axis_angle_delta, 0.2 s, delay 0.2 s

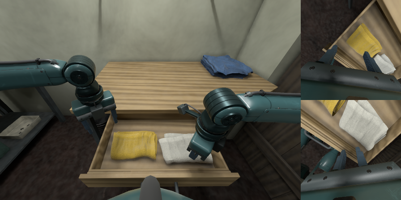R 306 -147 821, 8 0 -100, 79 -61 6, 29. L 383 171 860, 3 1 -100, 54 -84 1, 77. Base. Head 0 38. Camera 116 0 1181, 79 0 -62, 0 -100 0

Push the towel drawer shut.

right position: -3.6 3.6 -0.6; rotation: -0.11 -0.11 0.99 14.3
left position: -1.7 3.6 1.3; rotation: 0.03 -0.04 -1.00 12.6; gripper: 9.0
